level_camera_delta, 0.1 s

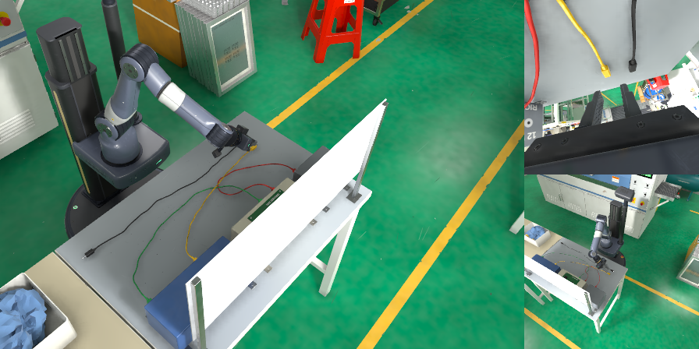R 32 1284 1257, 47 67 57, -78 0 63, 31. Base. Camera 1345, 5 76 65, 100 -6 0

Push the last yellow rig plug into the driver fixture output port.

R507518506501502501500 B500500500
